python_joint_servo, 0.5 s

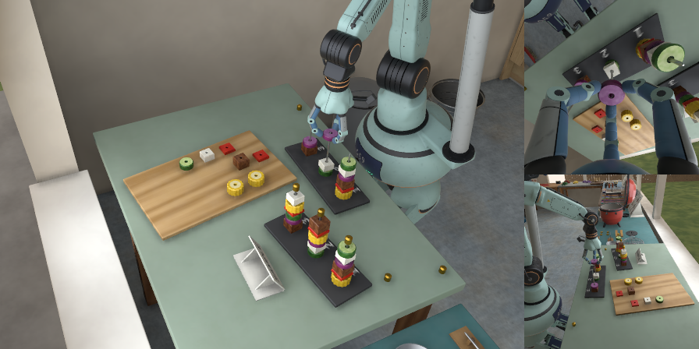R joints -24 -12 125 -5 58 -4, 271 117 153, -1 0 -100, 86 50 -1, 35, tips 0 -26 146, 22 13 146, -22 12 146. Torso joints 191. Base. Camera 927 1045 1054, -32 -65 -69, -90 43 2
arm.servo_j([-0.415, -0.210, 2.187, -0.085, 1.010, -0.071])
arm.gripper.move(0.035)
arm.move_thumb(0.000, -0.026, 0.146)
arm.move_index(0.022, 0.013, 0.146)
arm.move_middle(-0.022, 0.012, 0.146)
torso.move(0.191)
base.move(0.000, 0.000, 0.000)

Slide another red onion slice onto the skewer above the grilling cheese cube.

arm.servo_j([-0.398, -0.087, 2.307, -0.100, 0.766, -0.061])
arm.gripper.move(0.020)
arm.move_thumb(0.000, -0.017, 0.142)
arm.move_index(0.012, 0.005, 0.141)
arm.move_middle(-0.012, 0.006, 0.142)
